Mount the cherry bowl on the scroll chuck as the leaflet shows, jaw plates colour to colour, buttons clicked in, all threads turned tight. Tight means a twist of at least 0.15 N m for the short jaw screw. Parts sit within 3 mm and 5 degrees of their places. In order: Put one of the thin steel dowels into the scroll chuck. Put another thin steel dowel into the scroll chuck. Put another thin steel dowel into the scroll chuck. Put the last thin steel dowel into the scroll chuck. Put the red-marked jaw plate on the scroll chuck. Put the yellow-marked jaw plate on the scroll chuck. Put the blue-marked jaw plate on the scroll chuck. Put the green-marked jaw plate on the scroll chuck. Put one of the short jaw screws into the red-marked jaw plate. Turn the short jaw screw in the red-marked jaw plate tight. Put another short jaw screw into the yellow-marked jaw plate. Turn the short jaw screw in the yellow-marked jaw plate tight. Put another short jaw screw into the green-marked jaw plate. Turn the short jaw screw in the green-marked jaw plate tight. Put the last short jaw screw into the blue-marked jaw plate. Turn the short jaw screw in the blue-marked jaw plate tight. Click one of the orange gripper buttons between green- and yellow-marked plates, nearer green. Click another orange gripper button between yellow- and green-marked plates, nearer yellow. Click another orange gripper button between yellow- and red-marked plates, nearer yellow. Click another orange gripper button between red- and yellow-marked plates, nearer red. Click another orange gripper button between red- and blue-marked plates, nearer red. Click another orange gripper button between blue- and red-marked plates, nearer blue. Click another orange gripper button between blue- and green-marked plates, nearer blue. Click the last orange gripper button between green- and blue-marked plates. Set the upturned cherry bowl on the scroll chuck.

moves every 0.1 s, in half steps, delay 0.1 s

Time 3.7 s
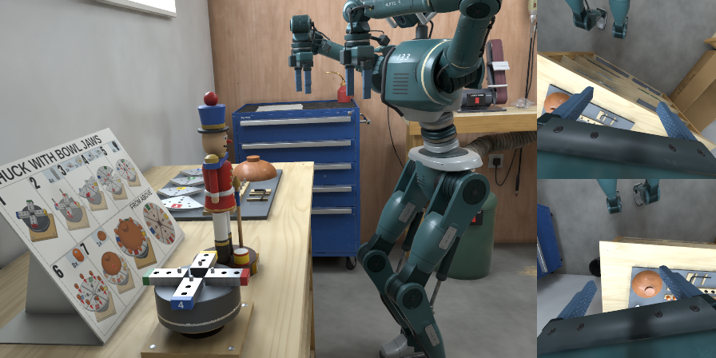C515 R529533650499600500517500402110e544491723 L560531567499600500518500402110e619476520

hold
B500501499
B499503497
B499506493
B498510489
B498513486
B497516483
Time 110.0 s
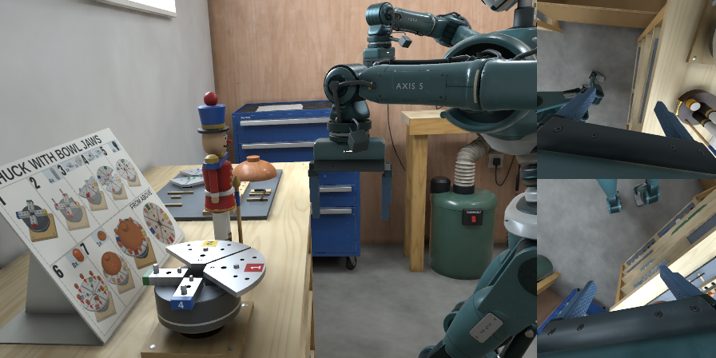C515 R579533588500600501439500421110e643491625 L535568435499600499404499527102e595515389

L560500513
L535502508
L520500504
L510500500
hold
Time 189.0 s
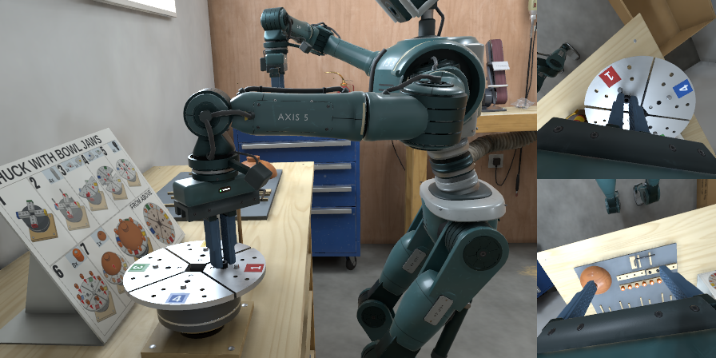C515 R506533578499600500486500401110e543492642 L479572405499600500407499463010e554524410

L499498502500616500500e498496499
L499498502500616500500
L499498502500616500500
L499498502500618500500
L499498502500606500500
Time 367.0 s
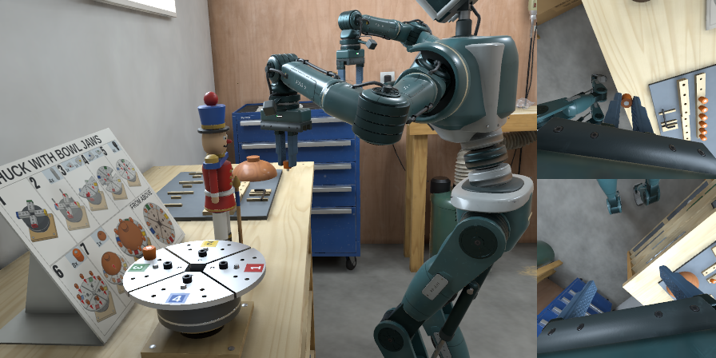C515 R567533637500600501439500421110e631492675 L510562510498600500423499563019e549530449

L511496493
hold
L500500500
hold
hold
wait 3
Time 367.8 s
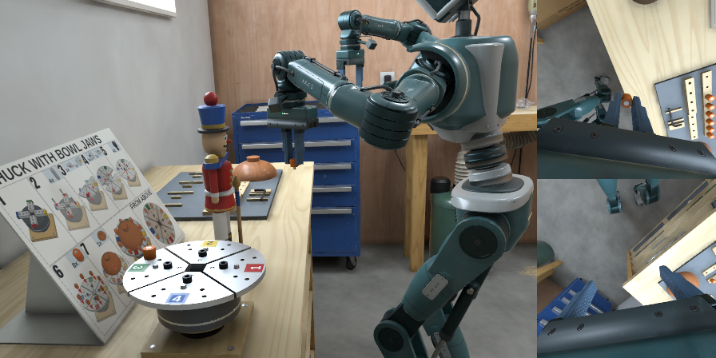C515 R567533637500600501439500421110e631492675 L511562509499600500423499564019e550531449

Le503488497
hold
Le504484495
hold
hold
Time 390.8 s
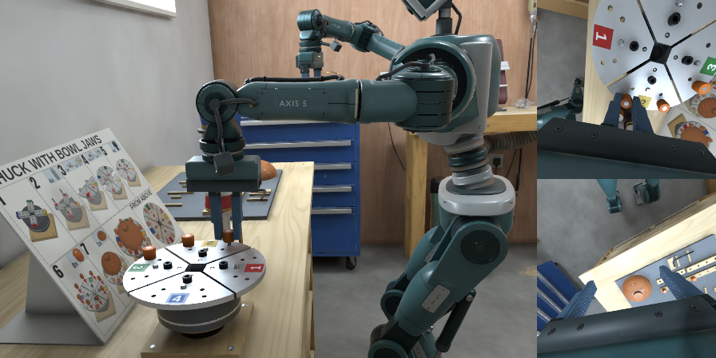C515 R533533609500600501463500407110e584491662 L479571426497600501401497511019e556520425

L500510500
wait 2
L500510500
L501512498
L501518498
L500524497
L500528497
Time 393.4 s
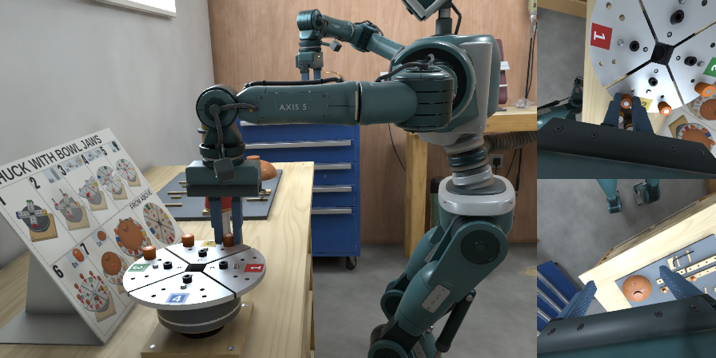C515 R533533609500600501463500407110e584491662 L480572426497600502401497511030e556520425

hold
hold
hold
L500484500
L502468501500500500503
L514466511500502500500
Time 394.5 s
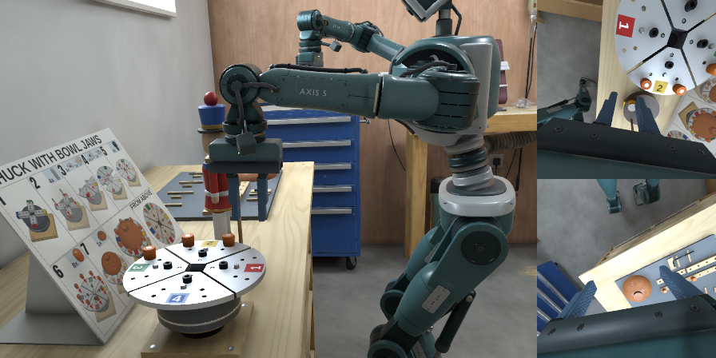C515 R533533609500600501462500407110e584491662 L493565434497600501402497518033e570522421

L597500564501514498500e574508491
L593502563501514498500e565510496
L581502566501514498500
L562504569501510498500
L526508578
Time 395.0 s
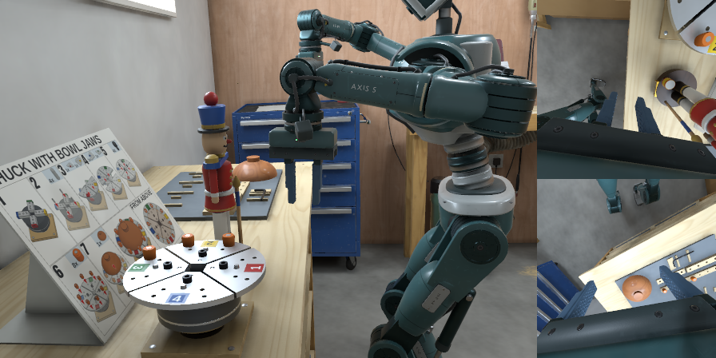C515 R533533609500600501463500407110e584491662 L516565451497600501405497530033e585523420

L492512586
L462516593501498498500
L450516596501496498500
L443516598500494500500
L443516598500494500500
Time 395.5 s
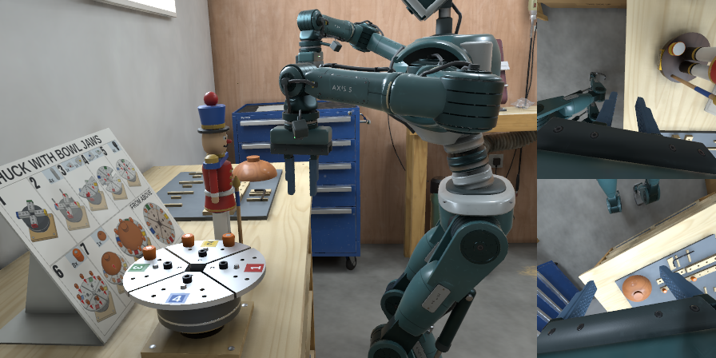C515 R533533609500600501462500407110e584491662 L510568474498600501404498530033e562520423

L443516598500494500500
L443516598500494500500
L444514597500494500500
L444516597502494501500
Re500502500 L444516597502494501500e414496574
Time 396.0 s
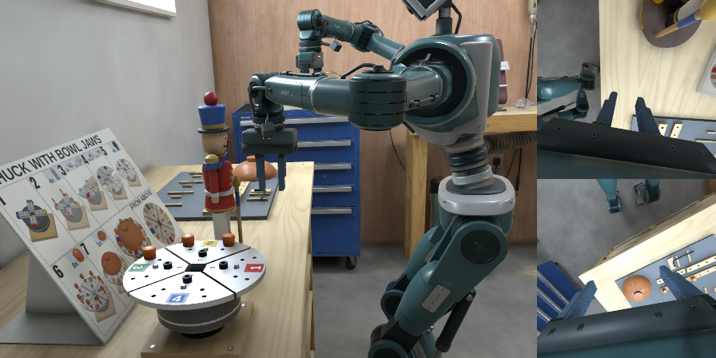C515 R533533609500600501463500407110e584491662 L495572499499600500403499524033e534520438

L444516597502494501500
L444514597500494500500
L443516598500494500500
L443516598500494500500
L444516597502494501500
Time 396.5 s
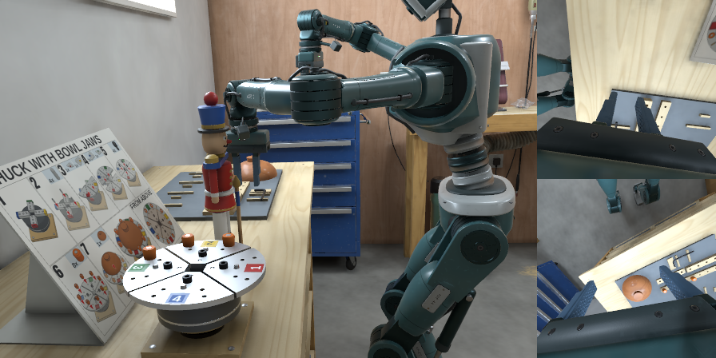C515 R533533609500600501463500407110e584491662 L480577525499600500402499519033e515521461

L444514597502494501500e456500601
L444514597
L443514595500496503500
L444516594500494500500
L450514583500494500500
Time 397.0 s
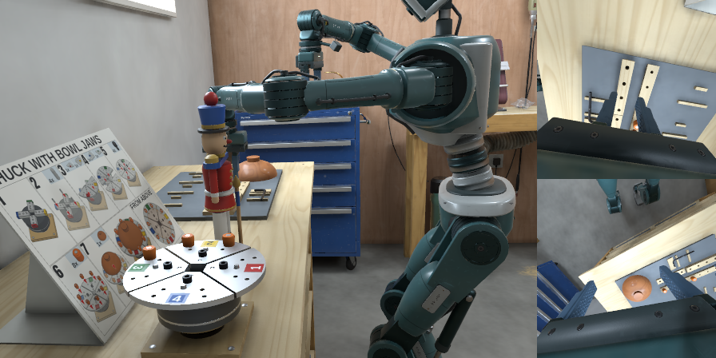C515 R533533609500600501463500407110e584491662 L466580550499600500401499514033e506523490

L460516568
L474522541500498503500
L486528520
L493526505
L497518500
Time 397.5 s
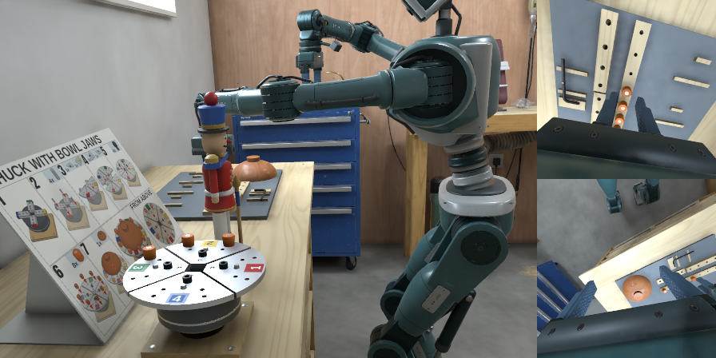C515 R533533609500600501463500407110e584491662 L459586563499600500401499511033e506526504

hold
L500502500
hold
hold
hold
L501510498
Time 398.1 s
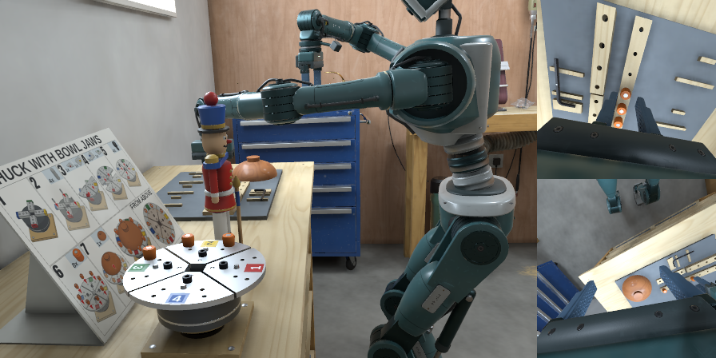C515 R533533609500600501463500407110e584491662 L458588563498600500401498511033e506527504

L501522498
L501528498
L501524498
L502516501
L500510500
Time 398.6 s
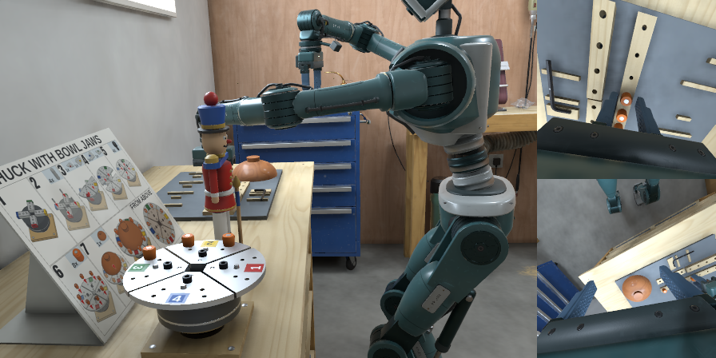C515 R533533609500600501463500407110e584491662 L459593562498600500401498511033e507529504

hold
L500502500
L500500500500500500467
hold
hold
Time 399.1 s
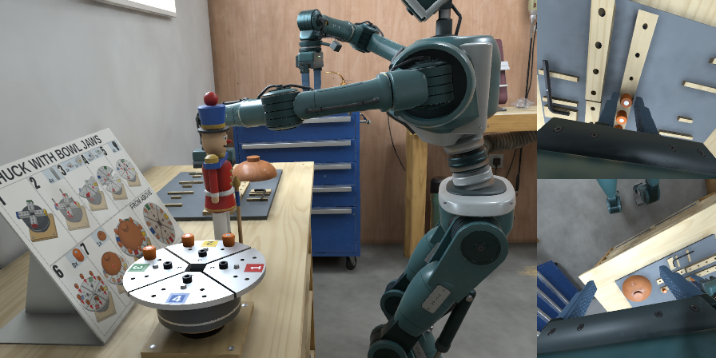C515 R533533609500600501463500407110e584491662 L459594563498600500401498511021e507530505

hold
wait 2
L500484500
L500466500e498478496
L503454497e496472492
L508454491e495474483
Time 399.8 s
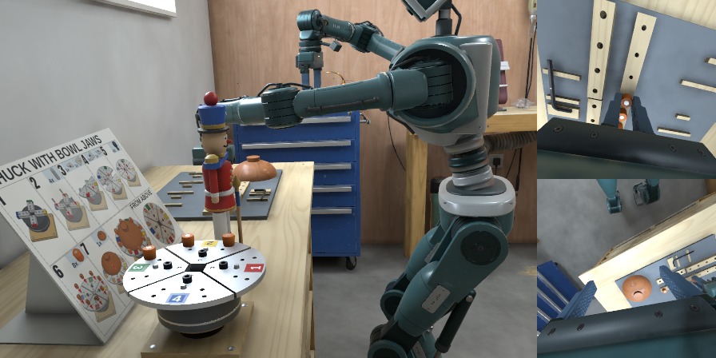C515 R533533609500600501463500407110e584491662 L459589563498600500401498511019e506526504

L520464475501504498500e496482458
L533474457501506498500e498488433
L546480434500508500500e502488409
L560482420500510500500e509486394
L567480412498512499500
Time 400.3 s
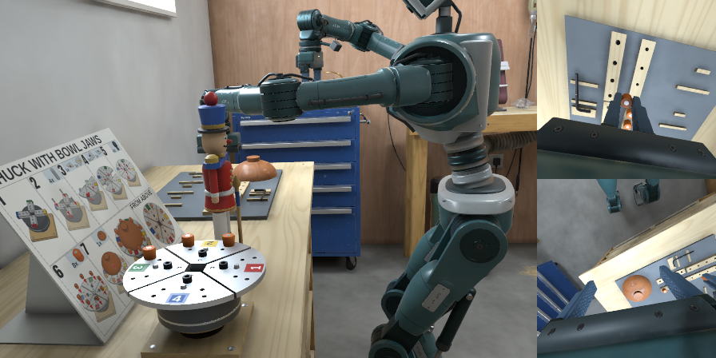C515 R533533609500600501462500407110e584491662 L467581552498600501401498516019e507522484

L568478411500512497500
L567478412500512497500
L565480411498512499500
L565480411498514499500
L568478411498514499500
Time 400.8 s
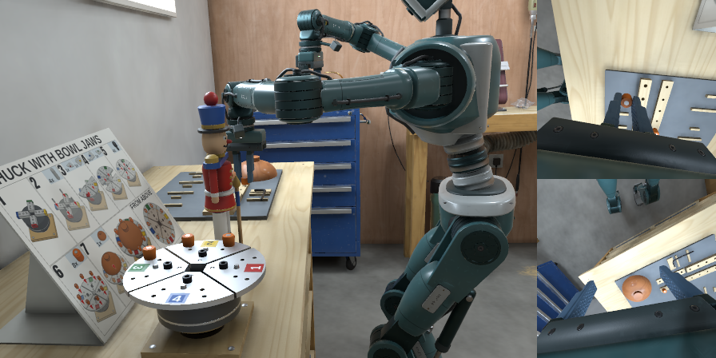C515 R533533609500600500463500407110e584491662 L484576529498600501404498526019e517520458

L568478411498512499500
L567480412501512498500
L565480411501512498500
L566478410498514499500
L566478410498514499500
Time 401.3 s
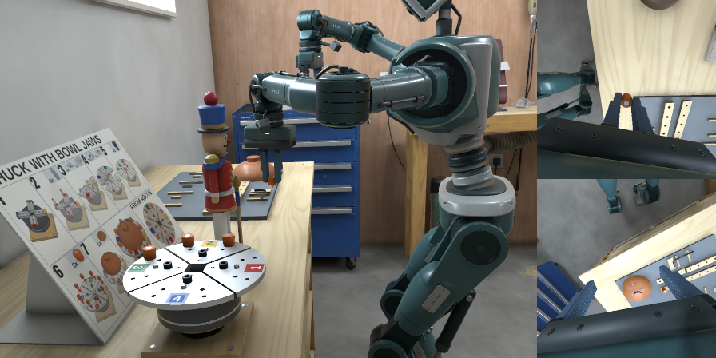C515 R533533609500600500463500407110e584491662 L502571506498600501407498537019e536520436

L567478412498512499500
L565480411498512499500
L566480410498512499500
Re500498500 L565480411501512498500e628516460
L564478413501512498500
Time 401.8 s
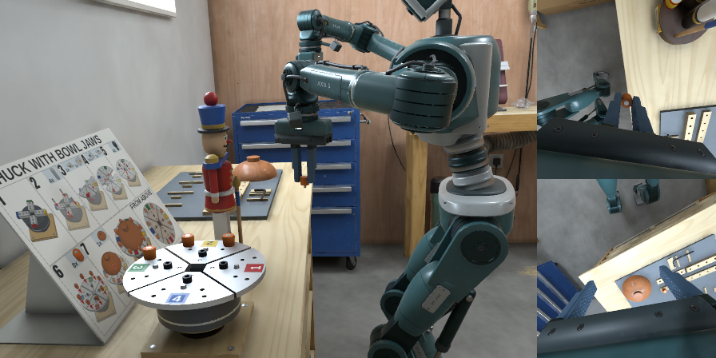C515 R533533609500600500463500407110e584491662 L521565481498600501412498548019e567521422

L549482411
L527486411
L489492409498494499500e561494498
L459496407498486499500
L441498408498480499500
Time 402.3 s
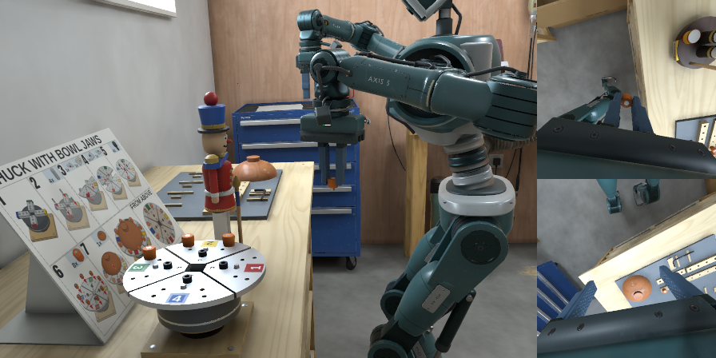C515 R533533609500600501462500407110e584491662 L524562457499600501412499547019e588523420

L434500410499478502500
L430500409499478502500
L428500411499478502500
L428502411499478502500e453498500
L428502411499478502500e449500502
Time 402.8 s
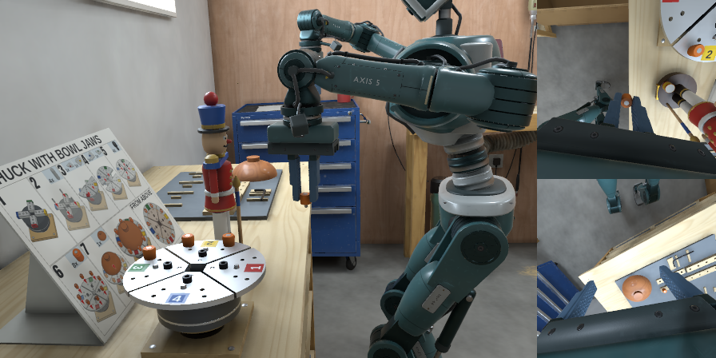C515 R533533609500600501463500407110e584491662 L509562436499600501405499531019e580521420

L430502415497478500500e442498504
L433504417497478500500e440498507
L443510430499482502500
L456516446499486502500
L471526469
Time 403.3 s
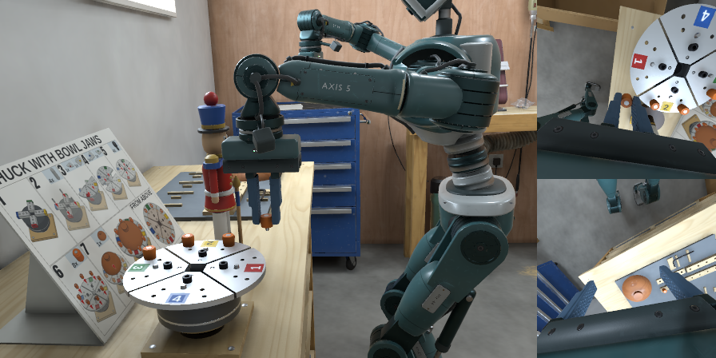C515 R533533609500600501463500407110e584491662 L493563415499600501401499514019e567520422

L485532487
L494528498500498500500
L498518499
hold
hold
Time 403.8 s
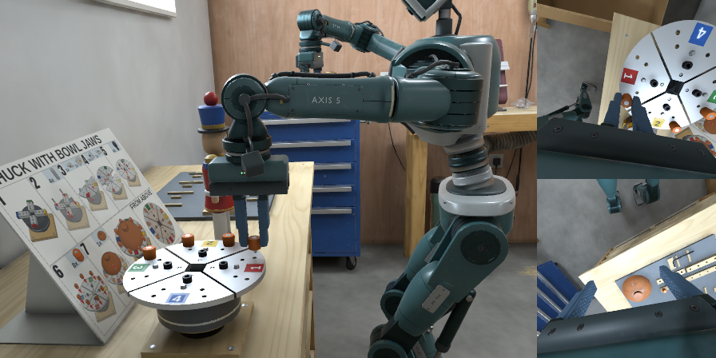C515 R533533609500600501462500407110e584491662 L491569412499600501401499511019e565520422

hold
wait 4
L499502502
L497504500
L497506500
hold
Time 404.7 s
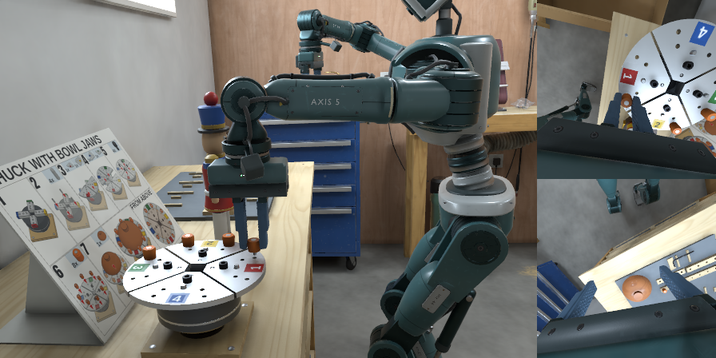C515 R533533609500600501463500407110e584491662 L490570412499600501401499511019e565520422

L500506500
L500506500
L500508500
L500508500
L500510500
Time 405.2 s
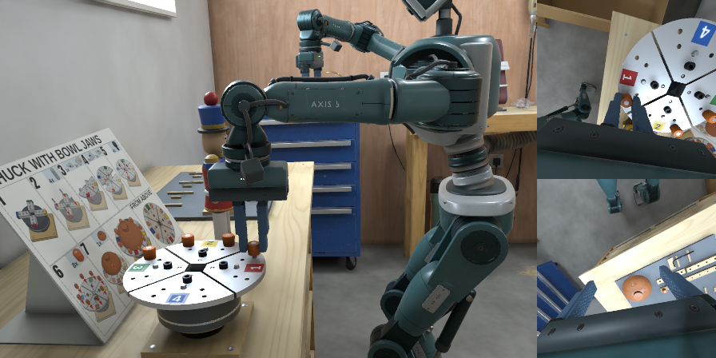C515 R533533609500600501463500407110e584491662 L490571412499600500401499511019e565520422

L500510500
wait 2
L500512500
L500514500
L500518500
L500524500
L500530500
L500534500
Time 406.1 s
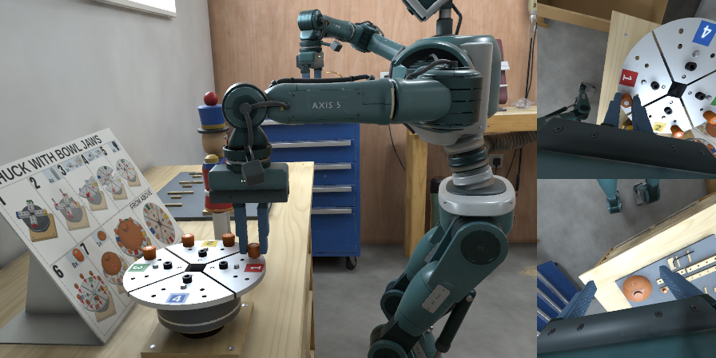C515 R533533609499600500463500407110e584491662 L490572412498600500401498511019e565520422

L500528500
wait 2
L500518500
L500508500
L500502500
L500498500
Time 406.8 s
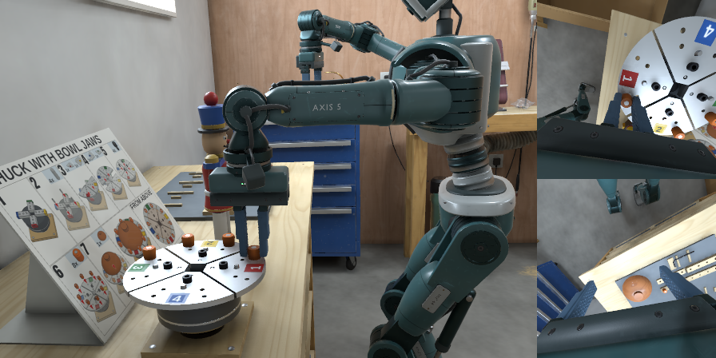C515 R533533609500600501462500407110e584491662 L490573412499600500401499511019e565520422

hold
hold
L500498500500500500511
hold
hold
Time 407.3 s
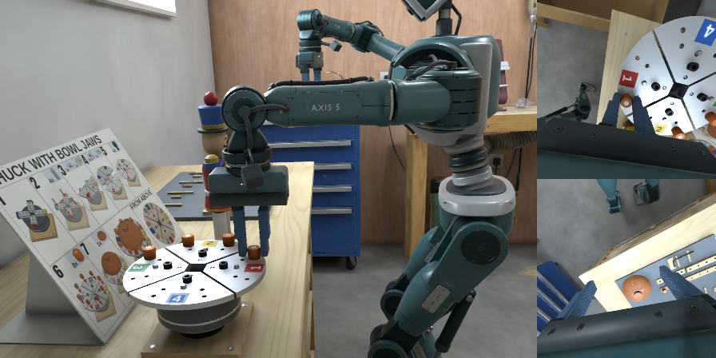C515 R533533609500600501463500407110e584491662 L490572412499600500401499511030e565520422

hold
hold
L500500500
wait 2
L500482500
L503466503500500500503
L513464516500496500500
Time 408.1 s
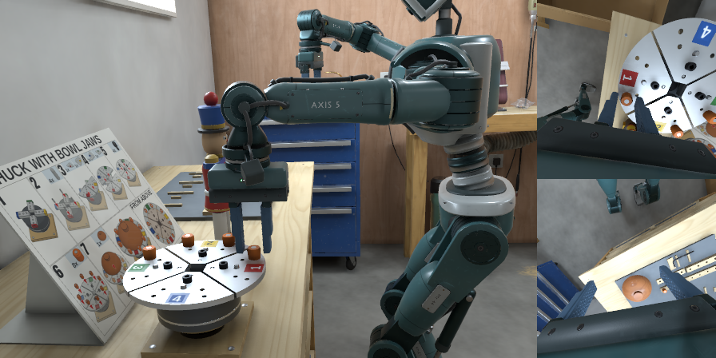C515 R533533609500600501463500407110e584491662 L490569413499600501401499511031e565520422

L526474534500488500500
L544484560500480500500
L559492579500474500500e556506489
L569496590501470498500e562508491
L572498592501470498500e556506494
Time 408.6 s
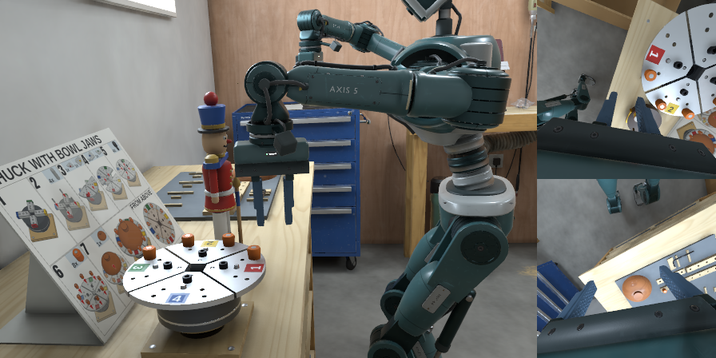C515 R533533609500600501462500407110e584491662 L502565428498600500400498493033e577521420

L572502595501470498500e550506499
L572502595501468498500e541506500
L572500595501468498500e536504501
L572500595501468498500e527502502
L565502597501466498500e513502500
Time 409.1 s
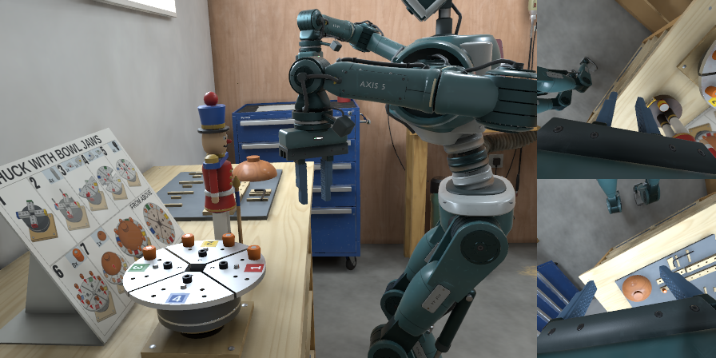C515 R533533609500600501463500407110e584491662 L521565453499600500406499466033e588521420

L555504597501464498500e493498499
L525506596501458498500e457496499
L495508591501452498500e418494500
L466512586503448500500
L453516583503446500500
